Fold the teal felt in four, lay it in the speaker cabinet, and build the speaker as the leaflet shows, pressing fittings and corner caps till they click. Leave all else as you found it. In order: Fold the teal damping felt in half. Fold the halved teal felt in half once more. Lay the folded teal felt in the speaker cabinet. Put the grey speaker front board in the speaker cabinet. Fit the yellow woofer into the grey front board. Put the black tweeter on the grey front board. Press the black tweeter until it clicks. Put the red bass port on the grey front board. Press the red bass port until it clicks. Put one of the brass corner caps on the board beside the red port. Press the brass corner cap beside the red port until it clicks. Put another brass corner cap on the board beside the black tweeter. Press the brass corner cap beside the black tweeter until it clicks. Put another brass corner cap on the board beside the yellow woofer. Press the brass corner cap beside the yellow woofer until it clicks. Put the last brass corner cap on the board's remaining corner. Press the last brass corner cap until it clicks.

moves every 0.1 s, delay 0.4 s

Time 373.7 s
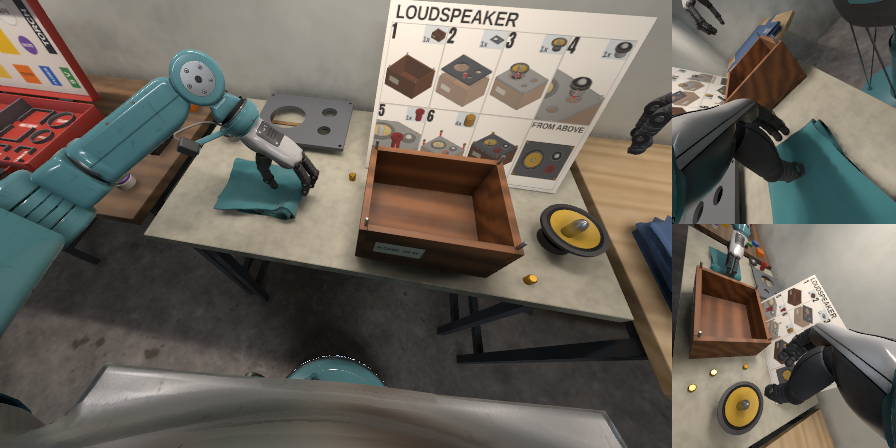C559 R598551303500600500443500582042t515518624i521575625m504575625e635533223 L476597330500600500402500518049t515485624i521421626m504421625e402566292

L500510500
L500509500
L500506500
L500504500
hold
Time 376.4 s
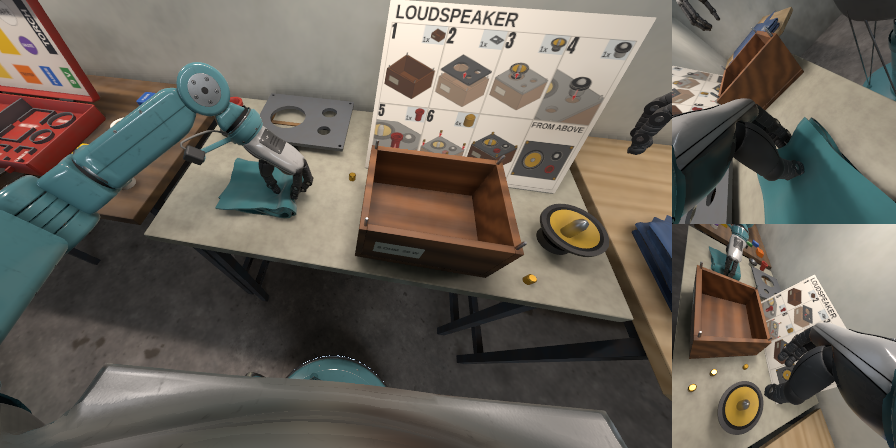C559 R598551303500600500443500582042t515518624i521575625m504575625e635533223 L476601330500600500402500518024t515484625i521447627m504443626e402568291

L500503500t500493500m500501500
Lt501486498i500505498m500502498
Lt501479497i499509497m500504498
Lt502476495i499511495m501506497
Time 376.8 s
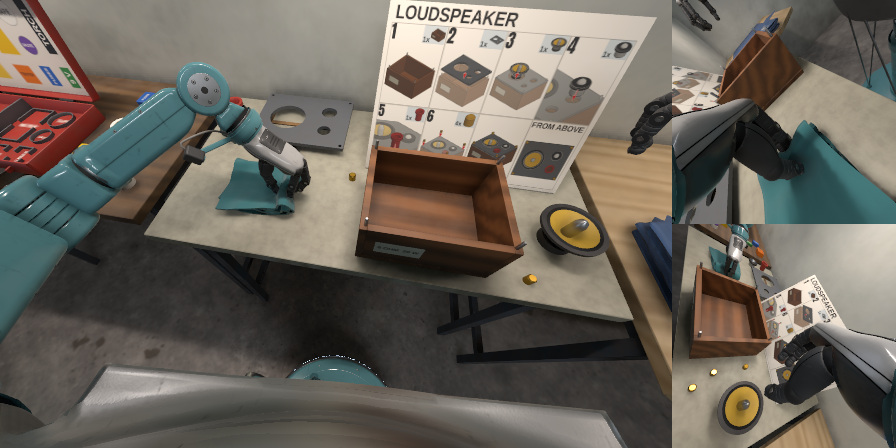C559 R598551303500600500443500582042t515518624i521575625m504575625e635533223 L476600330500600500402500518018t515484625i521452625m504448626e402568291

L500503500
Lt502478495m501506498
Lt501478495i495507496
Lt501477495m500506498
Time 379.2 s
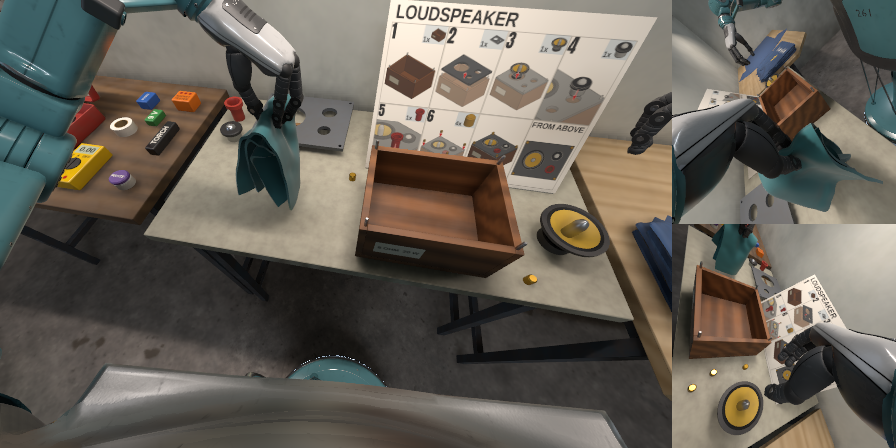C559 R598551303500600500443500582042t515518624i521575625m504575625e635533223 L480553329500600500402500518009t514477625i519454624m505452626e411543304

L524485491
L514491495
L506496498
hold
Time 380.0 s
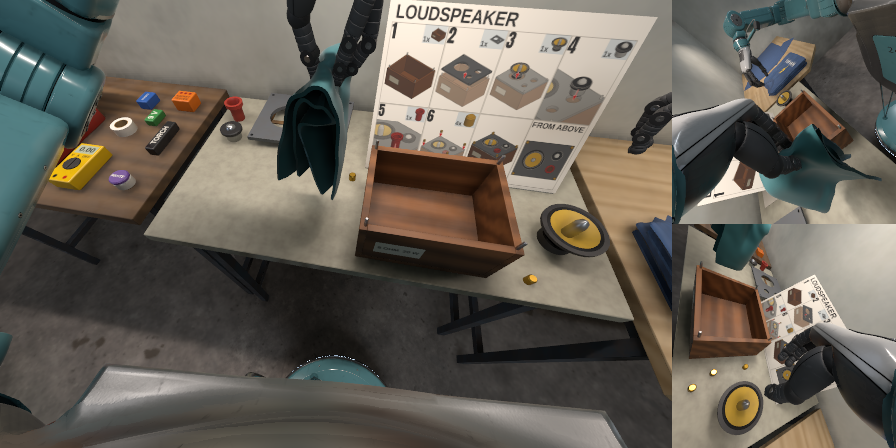C559 R598551303500600500443500582042t515518624i521575625m504575625e635533223 L500537321499600500402500518009t514477625i519454624m505452626e426533308

hold
hold
hold
hold
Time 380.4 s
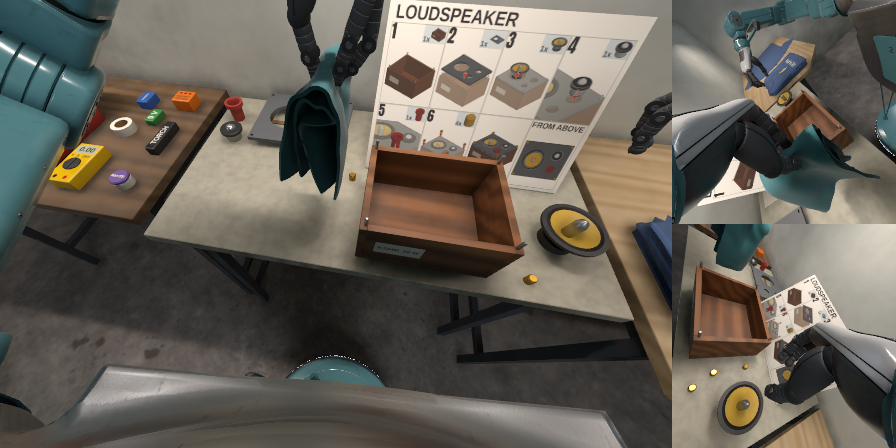C559 R598551303500600500443500582042t515518624i521575625m504575625e635533223 L500537321500600500402500518009t514477625i519454624m505452626e426533308

hold
hold
hold
hold
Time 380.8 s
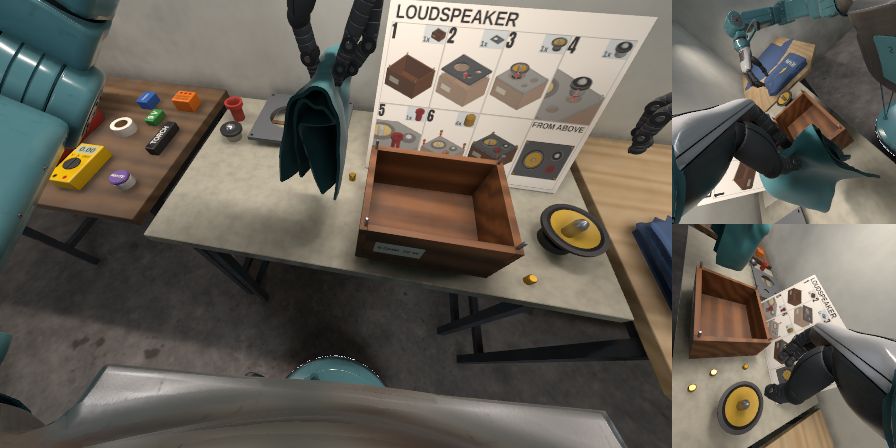C559 R598551303500600500443500582042t515518624i521575625m504575625e635533223 L500537321500600500402500518009t514477625i519454624m505452626e426533308

hold
hold
hold
L512500497
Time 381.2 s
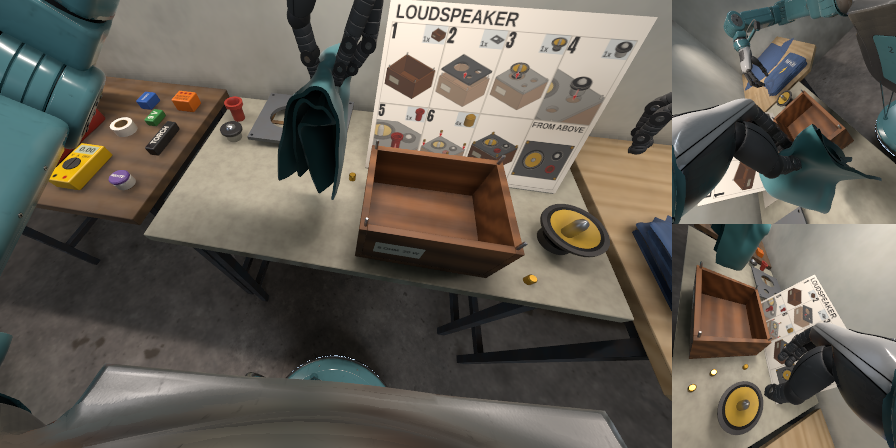C559 R598551303500600500443500582042t515518624i521575625m504575625e635533223 L500537321500600500402500518009t514477625i519454624m505452626e426533308

L526500495
R501500500 L539500493
L546501491
L548506491
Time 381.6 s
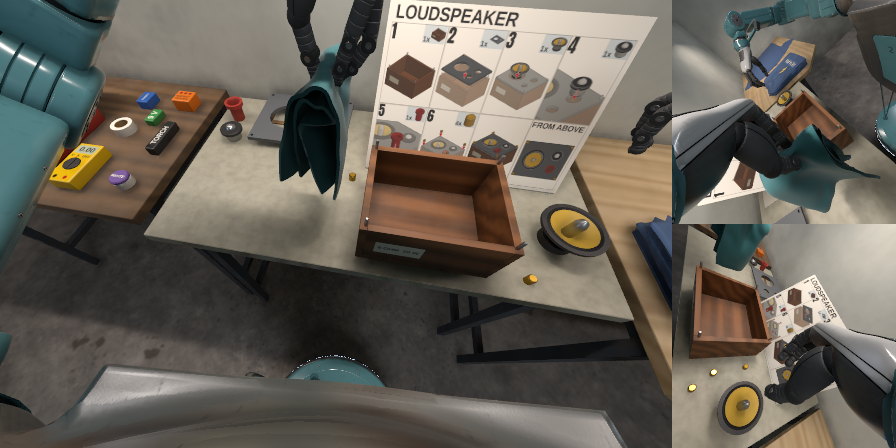C559 R598551303500600500443500582042t515518624i521575625m504575625e635533223 L501537321500600500402500518009t514477625i519454624m505452626e428533308

L545512492e531498499
L533523494e518507499
L519533496
L508540498
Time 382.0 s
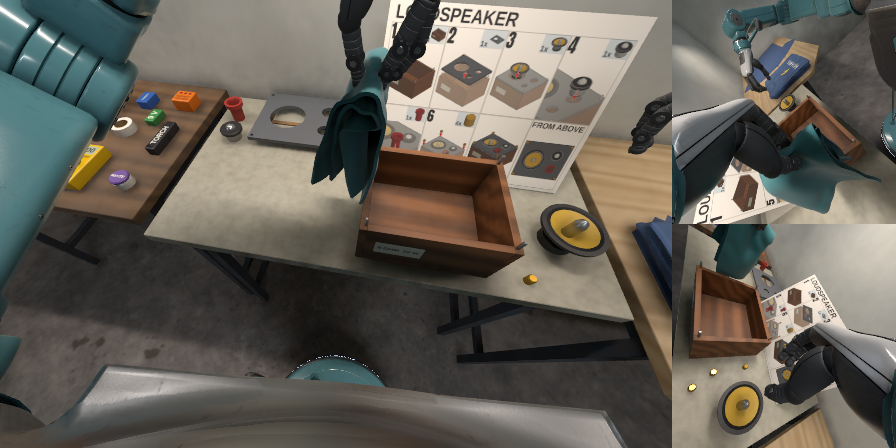C559 R598551303500600500443500582042t515518624i521575625m504575625e635533223 L515537318499600500402499518009t514477625i519454624m505452626e438531309

L503542500
L502542500
L503541499
L508538498500500498500
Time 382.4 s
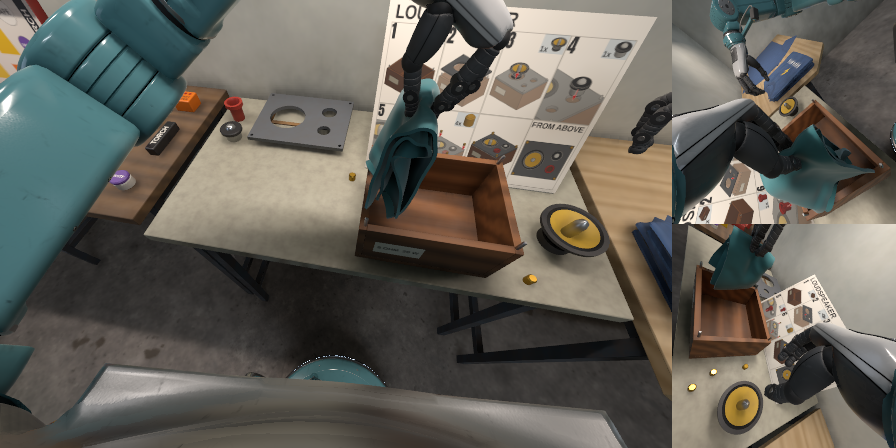C559 R598551303500600500443500582042t515518624i521575625m504575625e635533223 L529546316499600500402499518009t514477625i519454624m505452626e447534309

L514535498500500497500
L519531496500500496500
L522529496499500496500
L523528496499500496500
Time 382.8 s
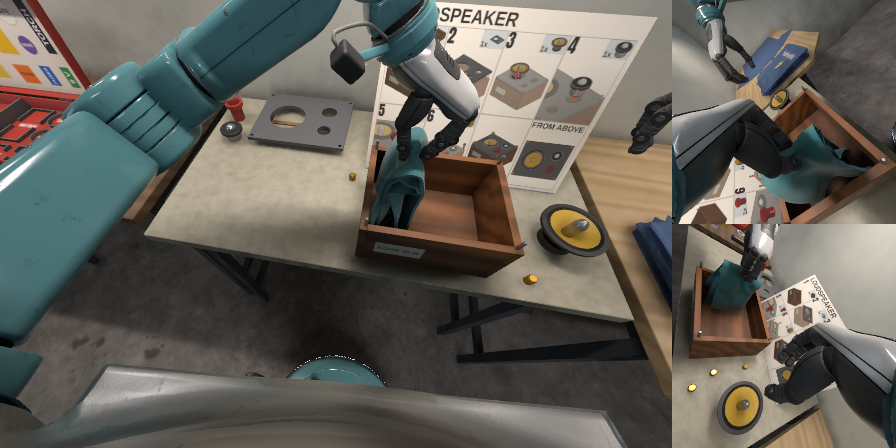C559 R598551303500600500443500582042t515518624i521575625m504575625e635533223 L531566315500600500402500518009t514477625i519454624m505452626e445548308

L523529496499500496500t502479495e511515494
L523529495500500496500
L522528496500500496500
L520524496499500496500e509511494
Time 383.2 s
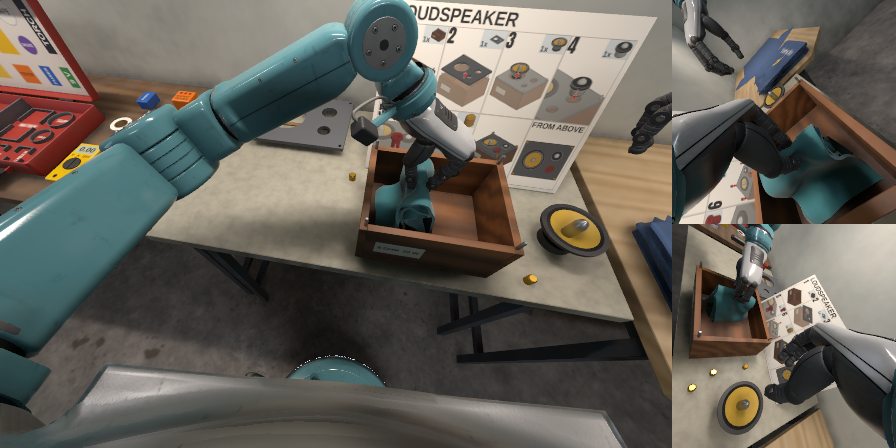C559 R598551303500600500443500582042t515518624i521575625m504575625e635533223 L540580314505600499402506518009t514477625i519453624m505452626e449557306

L516520497499500496500e506503497
L509512498
hold
hold
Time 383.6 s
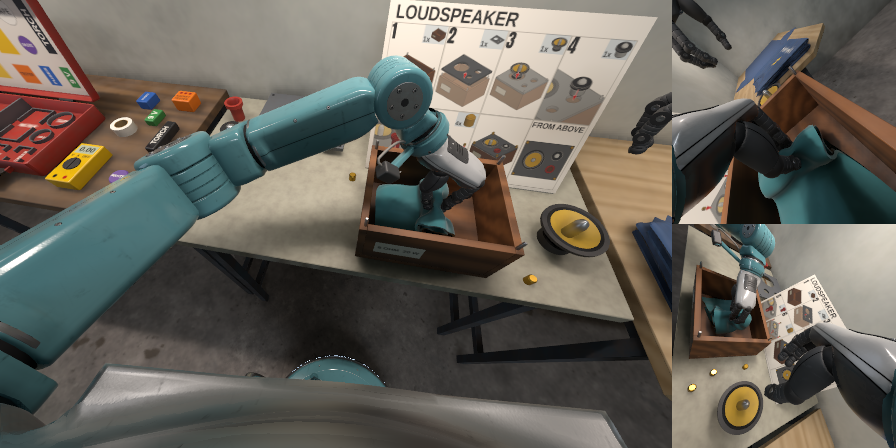C559 R598551303500600500443500582042t515518624i521575625m504575625e635533223 L550592312511599498402511518009t514476625i519453624m505452626e455562303

hold
L500500500
hold
hold
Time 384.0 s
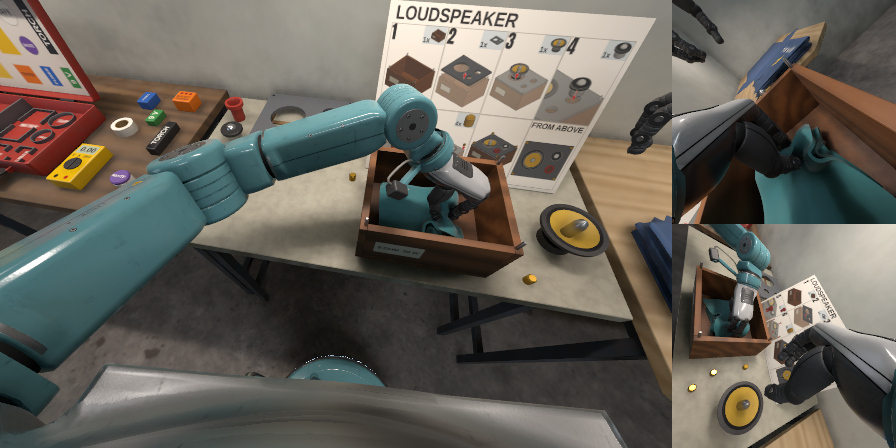C559 R598551303500600500443500582042t515518624i521575625m504575625e635533223 L553595311513599497403514518009t514476625i519453624m505452626e456562303

hold
L500500500
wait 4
Lt502482496i501507497m500504497
Lt502489498i502494501m499493499
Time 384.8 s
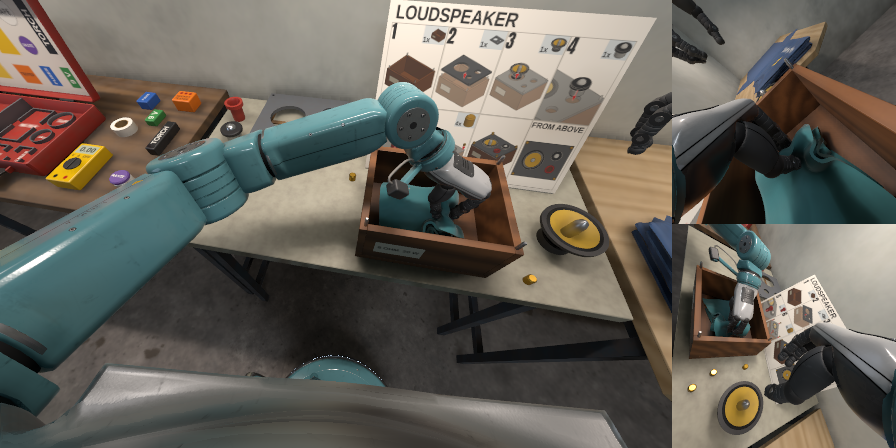C559 R598551303500600500443500582042t515518624i521575625m504575625e635533223 L553595311513599497403514518009t514476625i519453624m505452626e456562303

Lt501497499i502482502m499484500
Lt501499500i501478501m500484500
Li500480498m500483499
Lt501502500m500490499
Li500496500m500496500
Li500501501
L500497500m500502500
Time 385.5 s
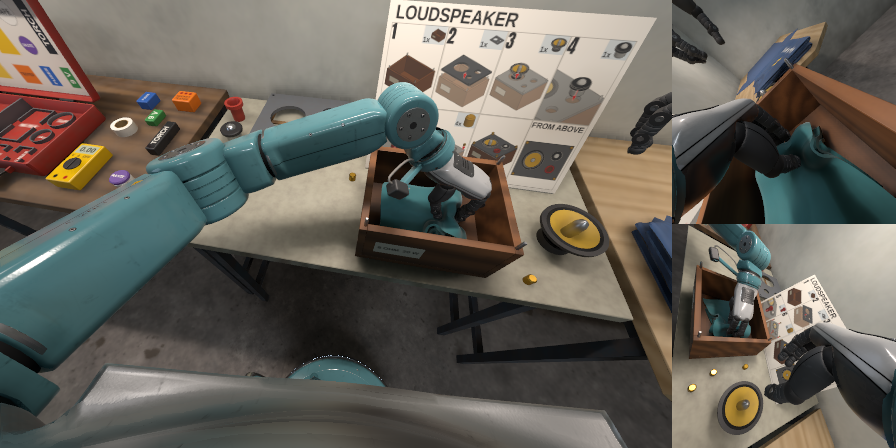C559 R598551303500600500443500582042t515518624i521575625m504575625e635533223 L553595311513599497403514518020t515474624i521440627m504438626e456562303

L500492500t500495500i500501500e498488505
L499486500t501490499i500502499m500502499e496479508
L498482501501500501500t501488498i500503499m500502499e496475508
L494474501501500503500t500493498e497472507
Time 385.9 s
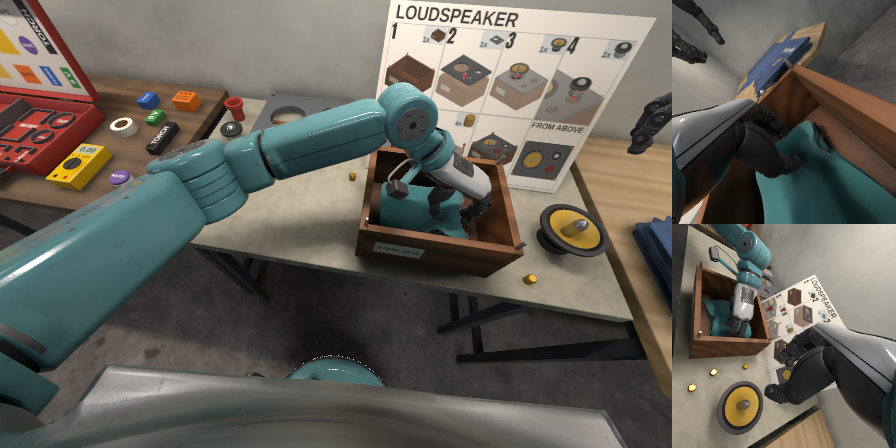C559 R598551303500600500443500582042t515518624i521575625m504575625e635533223 L553595311513599497403514518031t515475624i521429626m504430626e456562303

L490463502501500505500t499508501i500499501m500499501e498470507
L487456503501500506500e498468506
L486454503501500507500
L487459502501500506500
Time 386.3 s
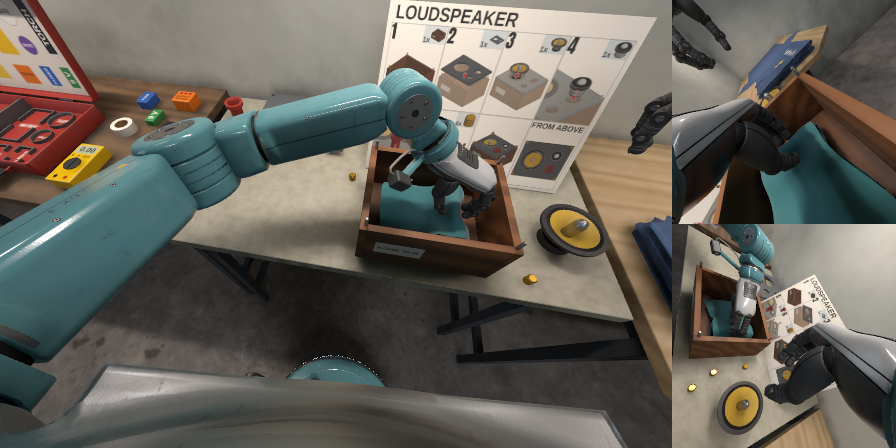C559 R598551303500600500443500582042t515518624i521575625m504575625e635533223 L553589311512599498403512518019t516466623i521432625m504432624e454552306

L490468501500500505500
L494481501
L498492501500500501500
hold
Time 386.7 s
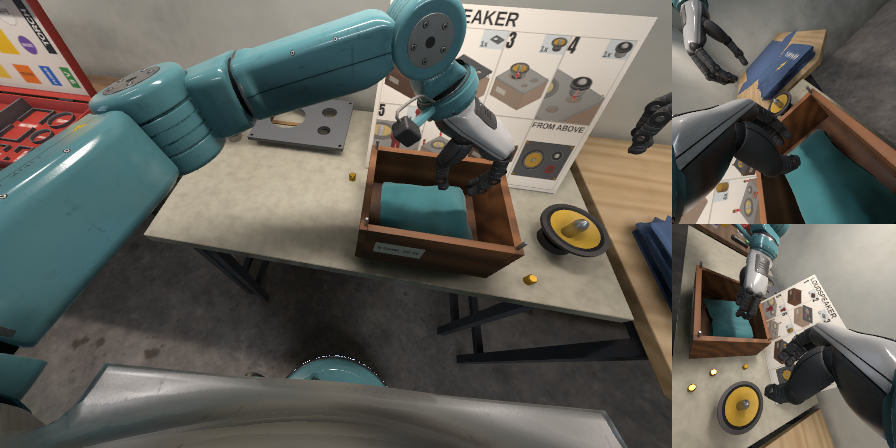C559 R598551303500600500443500582042t515518624i521575625m504575625e635533223 L547570312504600500402504519029t515475624i521430626m504431626e454538308

hold
hold
B500502496
B500507484
